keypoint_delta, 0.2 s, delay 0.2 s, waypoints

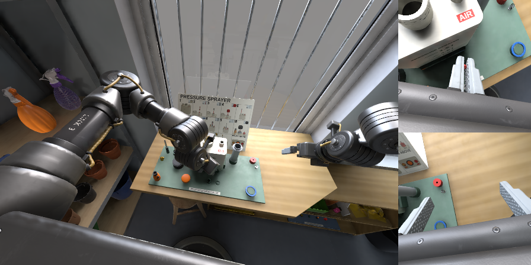R 395 455 311, 9 86 51, 99 0 -17, 110. L 55 528 313, 39 85 37, 69 0 -73, 5. Base. Camera 690, 0 73 68, 100 0 0

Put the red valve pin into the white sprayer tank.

R499500500500499500501499500 L510446522499500501506500495 B501500500
